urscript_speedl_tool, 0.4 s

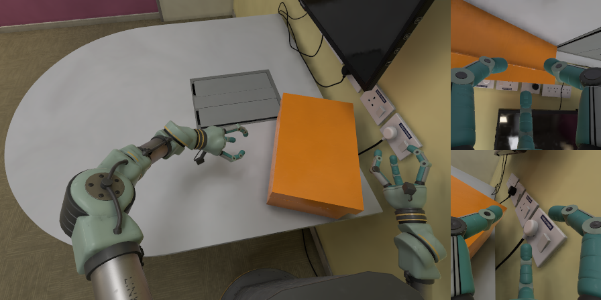R 473 541 308, 5 -14 99, 100 -2 -5, 66, tips 0 -42 147, 35 20 146, -35 21 146. L 48 631 408, 77 56 31, -61 52 59, 54, tips 0 34 147, 31 -17 147, -30 -17 146. Camera 761, 0 86 51, 100 0 0

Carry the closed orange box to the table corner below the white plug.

halt
